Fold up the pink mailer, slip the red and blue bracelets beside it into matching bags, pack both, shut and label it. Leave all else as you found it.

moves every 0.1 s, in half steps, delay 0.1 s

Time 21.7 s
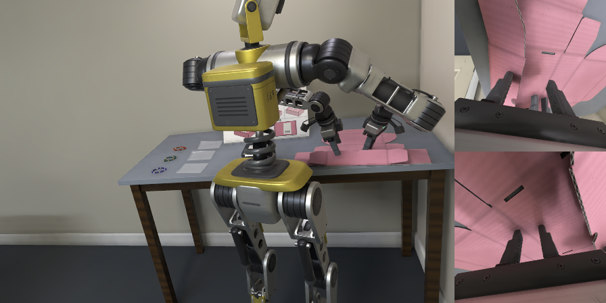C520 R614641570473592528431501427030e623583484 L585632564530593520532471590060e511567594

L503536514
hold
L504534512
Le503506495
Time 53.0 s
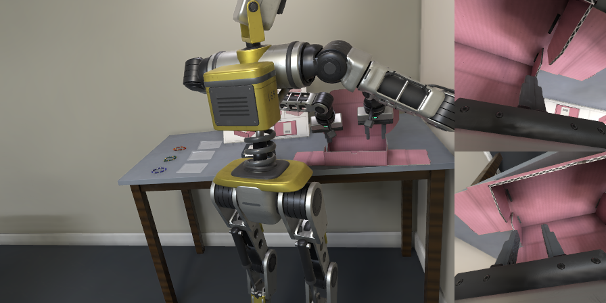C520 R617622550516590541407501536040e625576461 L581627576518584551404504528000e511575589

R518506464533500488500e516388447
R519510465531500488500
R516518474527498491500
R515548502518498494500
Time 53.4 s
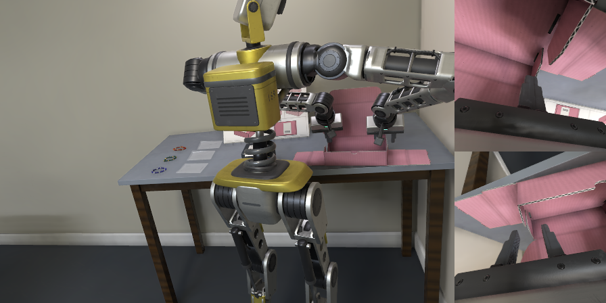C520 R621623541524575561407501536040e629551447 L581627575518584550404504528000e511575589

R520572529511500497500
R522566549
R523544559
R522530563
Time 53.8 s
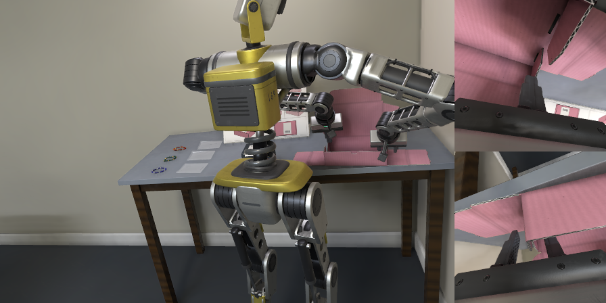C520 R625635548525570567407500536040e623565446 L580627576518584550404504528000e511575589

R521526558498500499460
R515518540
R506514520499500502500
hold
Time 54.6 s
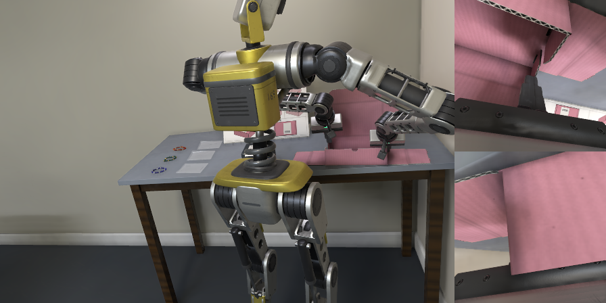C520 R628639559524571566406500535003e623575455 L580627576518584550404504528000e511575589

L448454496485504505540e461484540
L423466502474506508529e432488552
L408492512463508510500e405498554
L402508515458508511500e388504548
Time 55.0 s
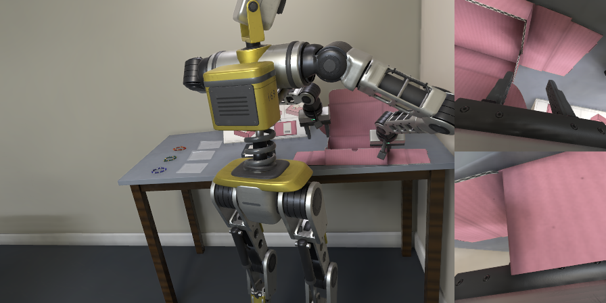C520 R628639559524571566406500535002e622575455 L568621575517591538405504531060e503573596

L407518513459508513500
L432546507470508510500
L460566504482504506500
L483548501
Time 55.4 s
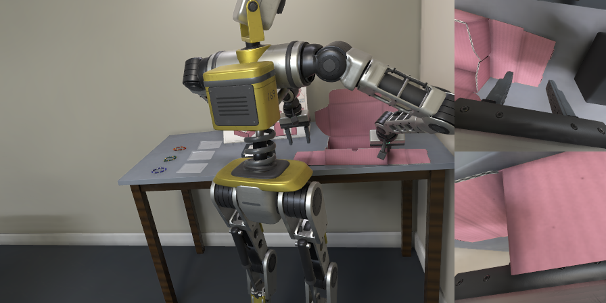C520 R628639559524571566406500535002e622575455 L552625577512598514406506535060e481575603

L496518502
hold
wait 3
L500498500
hold
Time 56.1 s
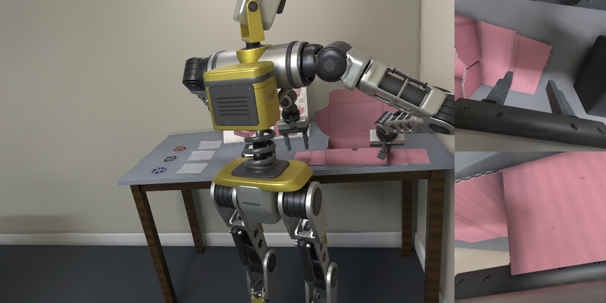C520 R628639559525571566406500535002e622575455 L549632578511599511406506535060e478577602

hold
L501504503
L504522509
L506540513
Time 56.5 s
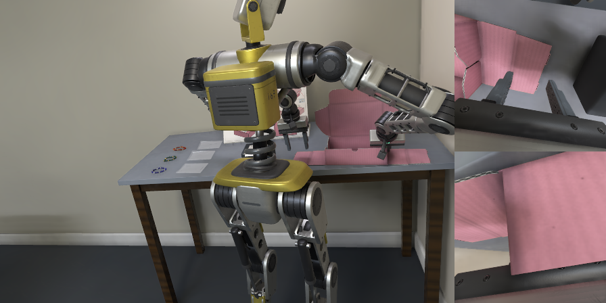C520 R628639559525571566406500535002e622575455 L549632578511599511406506535060e478577602

L506548509
L505544503
L504530500
L507516497
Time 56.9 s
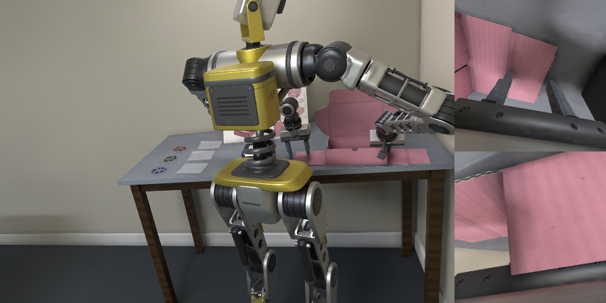C520 R628639559525571566406500535002e622575455 L550641580511599511406506535060e478580600

L519506493
L530504490e528500496
L528500489
L521494492
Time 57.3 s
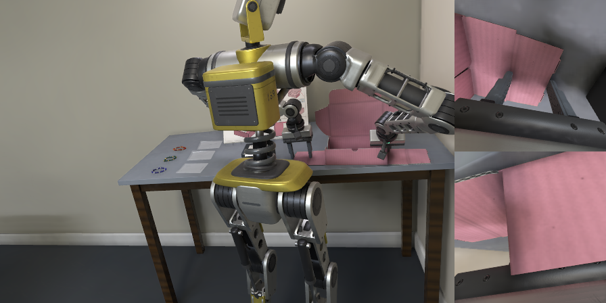C520 R629639559525571565406500535003e622575455 L553642579509599512406504534061e481580599

L514484492
L513474494
L516466493
L519462493
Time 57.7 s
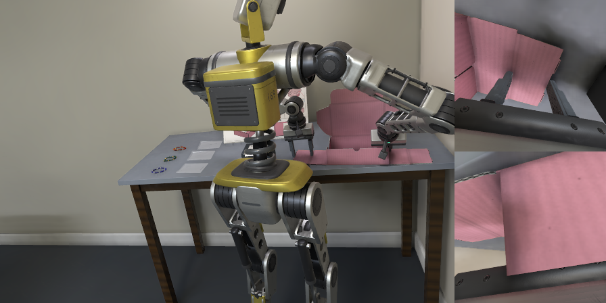C520 R630639559525571565407500536003e623575455 L554639578509599512406504535061e483580600

L521460492
L524460491
L528464489
L531472488
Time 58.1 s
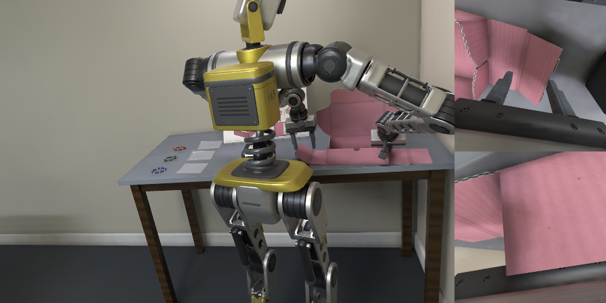C520 R630639559525571565407500536002e623575455 L557631577509599512406505535061e485577601

L531486488
L528498489498500499460
L515514495
L502530501497500493460
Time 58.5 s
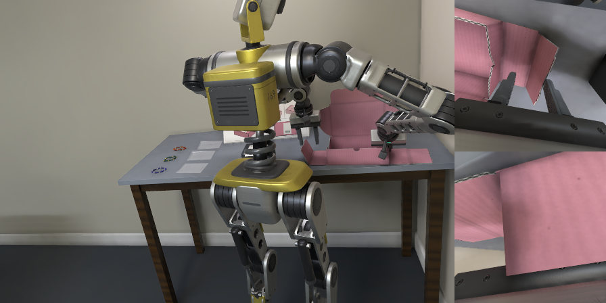C520 R630639559525571565407501536002e623575455 L561627575509599512406504535034e491576600

L487540506497500493479e470510503
L488524504498500492500
L496520500
hold
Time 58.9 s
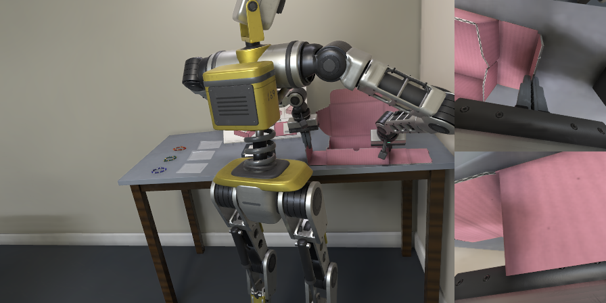C520 R629639559525571565407500535002e622575456 L559631576513599510407509535002e487577600

hold
hold
L504492498501500506500
L510466495502500508500
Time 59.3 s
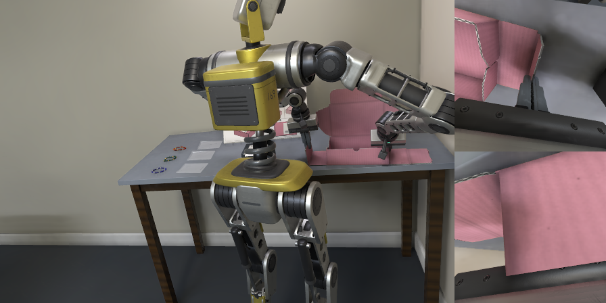C520 R629639559525571565407500535002e622575456 L559631576513599510407509535002e486577600

L524446491503500511500
L536442487503500511500
L549448481504500512500
L561456477504500512500
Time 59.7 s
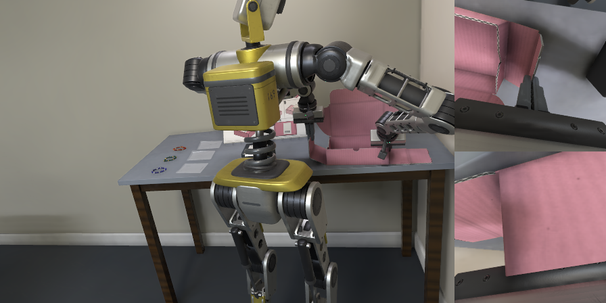C520 R629639559525571565407500536002e622575455 L563623575504599513406499535002e496573599

L571470473504500512500
L570484475503500507528e574466464
L545498483496500488500e519482495
L509494501490500470500
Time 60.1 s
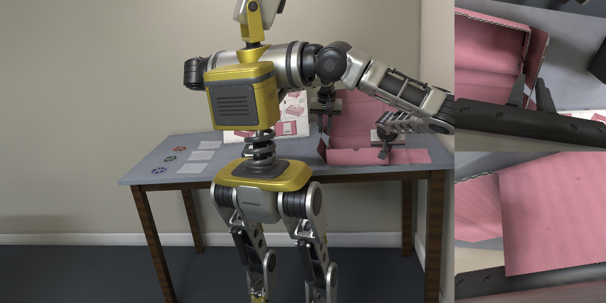C520 R629639559525571566406500535003e622575455 L576616570492598517407487535030e514566591

L476478532491500461500
L456466555496500460490
L442472560500498462500
L428486552498498466500
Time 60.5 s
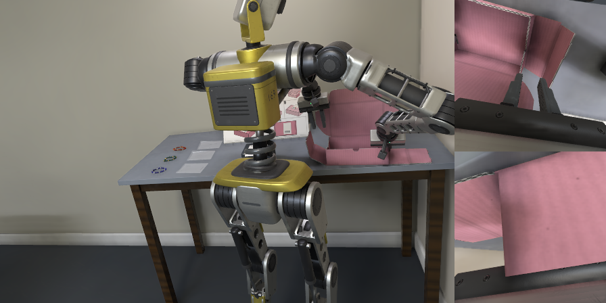C520 R629639559525571566406500535002e622575455 L572612576515598513407510535028e500568601

L420500542498498468500
L420510535498496468480e348510510
L435530526498496468500
L457548516499496471500
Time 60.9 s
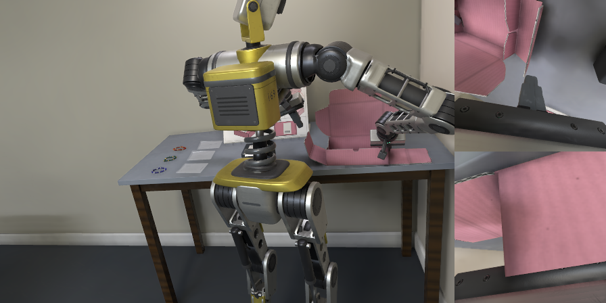C520 R629639559524571566406500535002e622575455 L554611586542590513412536532000e469570607

L494568501500496477500
L533574488501496479500
L567552475501498484500
L584518470499498486500e567540483
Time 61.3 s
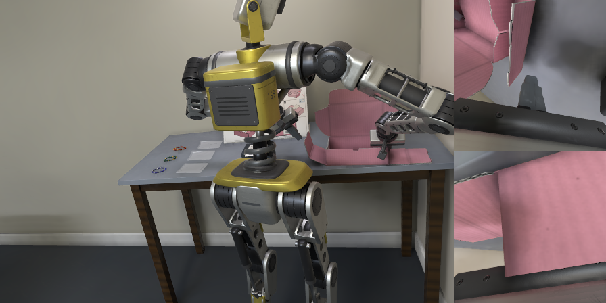C520 R629639559525571566406500535002e622575455 L553623586555582514418549530000e455578601

L582492470498498487500e572524490
L568480474496500491520
L556488478
L545502483498500499538
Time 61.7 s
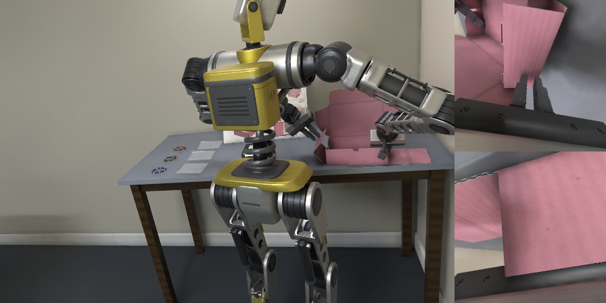C520 R629639559525571566406500535003e622575455 L571623579562577513423557529020e468584598

L521512492
L500512500500500500505
L512506496
L536498487502500501505
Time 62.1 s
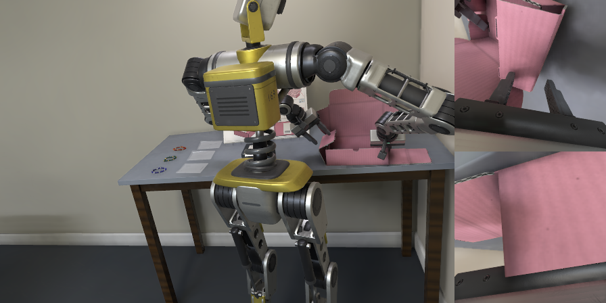C520 R629639559525571566406500535003e622575455 L575625578563577513423558528054e473586596

L545504483502500504500
L536516487506498509500e554500489
L524524491517496522500
L514522497527494536492
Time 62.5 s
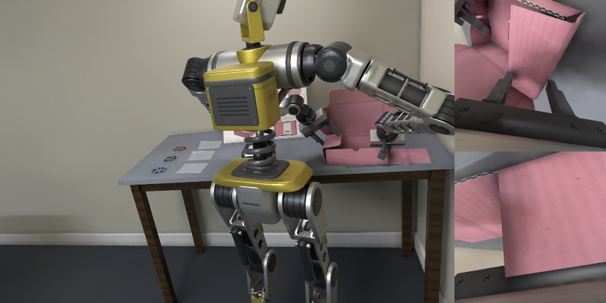C520 R629639559525571566406500535003e622575455 L583627575559579517420553530059e482587594

L506522499535492543500
L501520498539492543490
L497520501542494542500e586480459
L497520501539498536490e572484460
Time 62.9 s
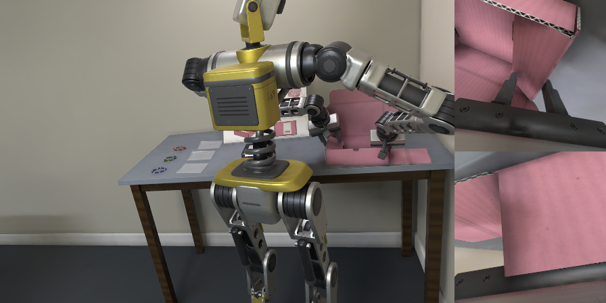C520 R629639559525571566406500535003e622575455 L583630575532585542408518534044e501584588

L492524502531498519500e538496472
L493528500522500502500
L494534501508500498500
L496532502497500501500
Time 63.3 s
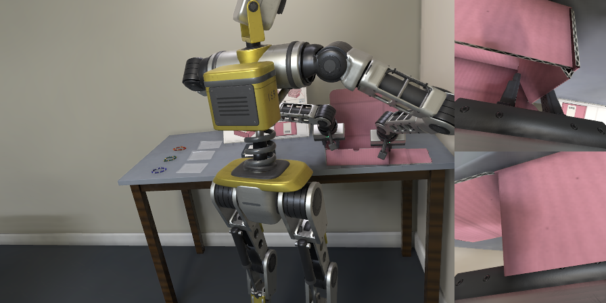C520 R629639559525571566406500535002e622575455 L582634575522577560406500535034e511582582

hold
hold
hold
R500500500500500500500 L500500500500500500500
hold
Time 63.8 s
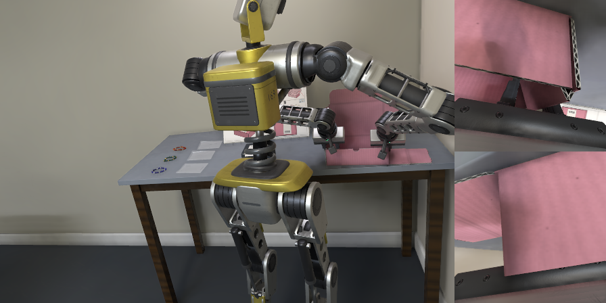C520 R629639559525571566406500535002e622575455 L582637575522578558406500535034e510584582

L502500501
hold
hold
hold
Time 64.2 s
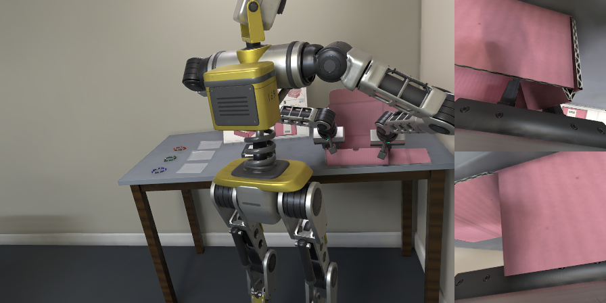C520 R629639559525571566406500535002e622575455 L582637575522578558406500535034e510584582

hold
hold
hold
hold
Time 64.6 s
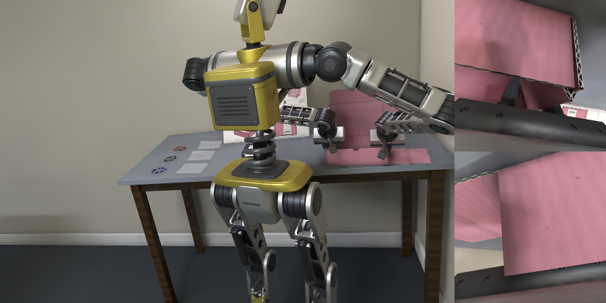C520 R629639559525571566407500536002e622575455 L582637575522578558406500535034e510584582

hold
R500502500 L497506501499500502500
R499504497 L494510501499500502496
R498506496 L494512501
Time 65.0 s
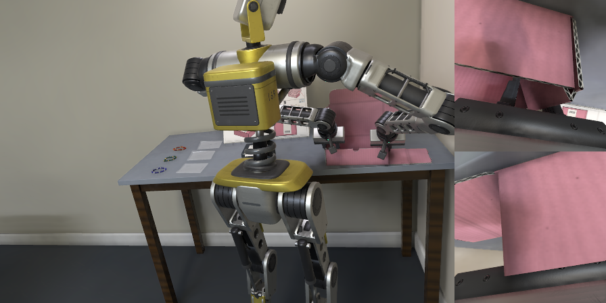C520 R629639559525571566407500536002e622575455 L582637575522578558406500535034e510584582

R498508496 L494508501500500500470
L490504505502500501500
R497508501503498499500 L491502504503502499500
L491498504
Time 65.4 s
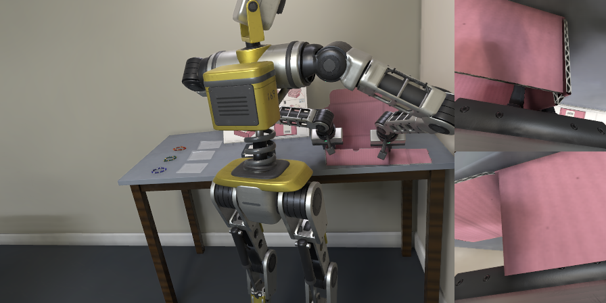C520 R629639559525571565407500536002e622575455 L580638575522579558406500535015e508584582

R498508499 L492496505
hold
hold
hold
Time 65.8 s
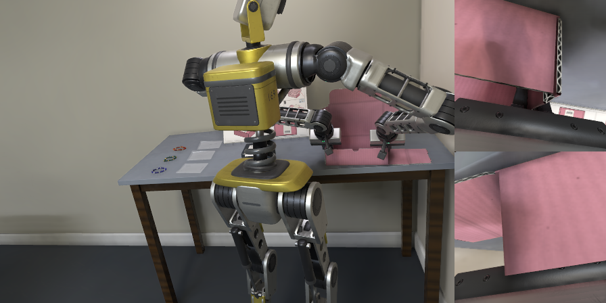C520 R628639559525571566406500535002e622575455 L579638575522578558406500535010e507585583

hold
hold
L498498503501500498500
L498500503504500498508
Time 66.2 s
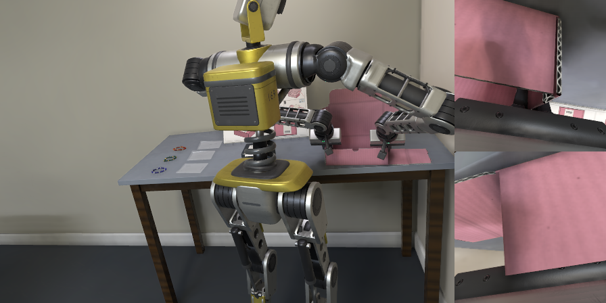C520 R629639559525571566406500535002e622575455 L579638575522578558406500535009e507585583

L500508504509500496500
L500516504512500496500
L500526504511500497508
L498532503511500497500
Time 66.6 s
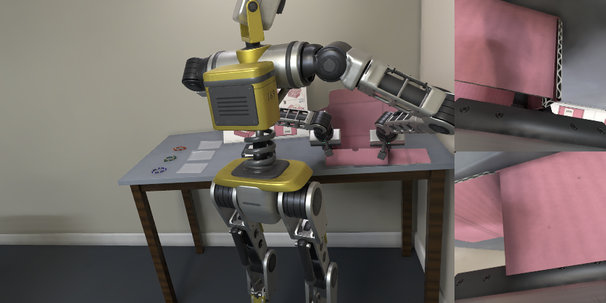C520 R628639559525571566406500535002e622575455 L579638575523577560406500535010e507585582

L498532503
hold
hold
hold
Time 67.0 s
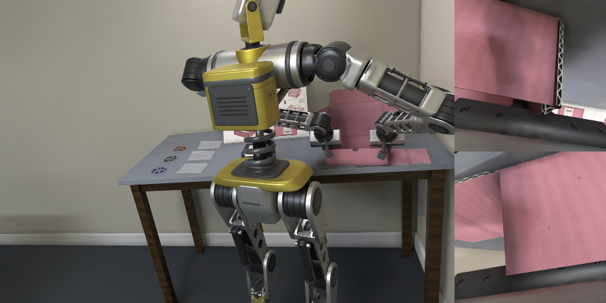C520 R628639559525571566406500535002e622575455 L579638576523575562406501535010e507585582

hold
hold
hold
hold
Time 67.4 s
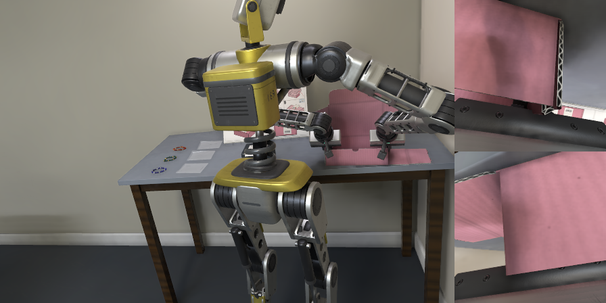C520 R628639559525571566406500535002e622575455 L579638576523575562406501535010e507585582

hold
hold
hold
hold
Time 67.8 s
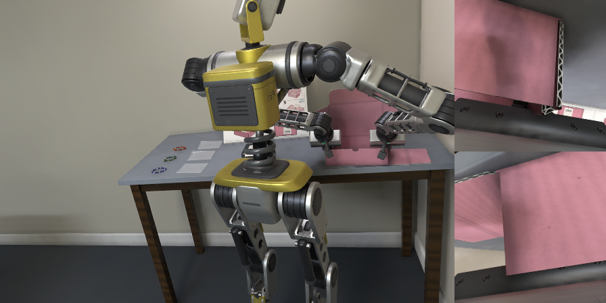C520 R628639559525571566406500535002e622575455 L579638576523575562406500535009e508585582

hold
hold
L499530502
hold
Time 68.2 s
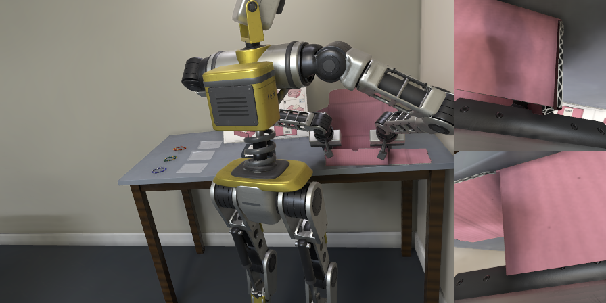C520 R628639559525571566406500535002e622575455 L579638576523575562406500534009e508585582

hold
hold
hold
hold
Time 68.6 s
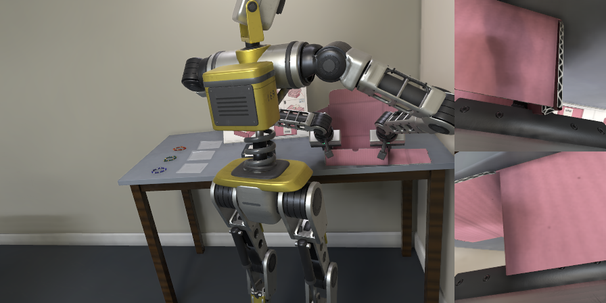C520 R628639559525571566406500535002e622575455 L579638576523575562406500534009e508585582

hold
hold
hold
hold
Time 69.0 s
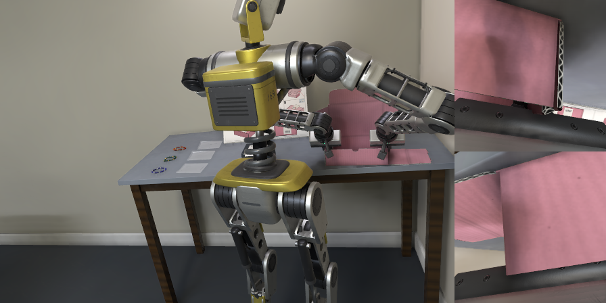C520 R628639559525571566406500535002e622575455 L579638576523575562406500534009e508586582

hold
hold
L499530502508502498492
hold
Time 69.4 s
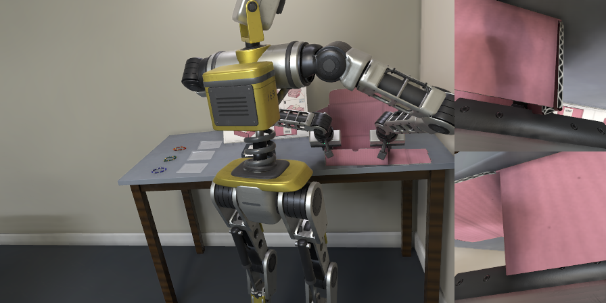C520 R628639559525571566406500535002e622575455 L579639576523575562406500534009e508586582

hold
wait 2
L499528502508502498508
hold
hold
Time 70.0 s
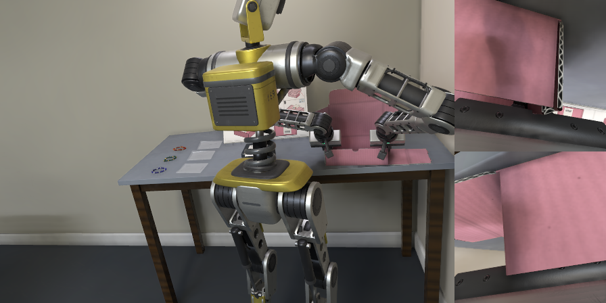C520 R628639559525571566406500535002e622575455 L579639576523575562406500534009e508586582

hold
L499528502508502498508
hold
hold
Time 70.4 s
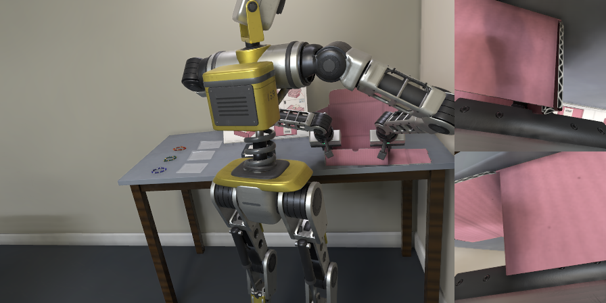C520 R628639559525571566406500535002e622575455 L579639576523575562406500534009e507586582

L499532502508502498509
L499534502
L499536502
L499538502
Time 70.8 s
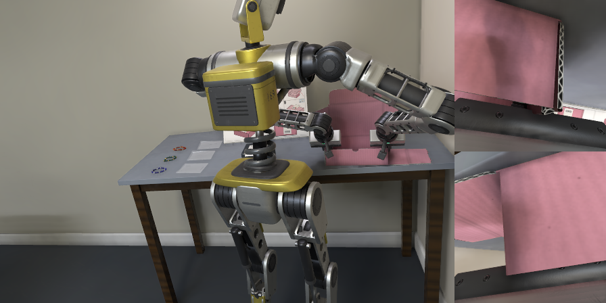C520 R628639558525571566406500535002e622575455 L579639576523575561406501534010e507586582

hold
hold
L498536503510500499506
hold
hold
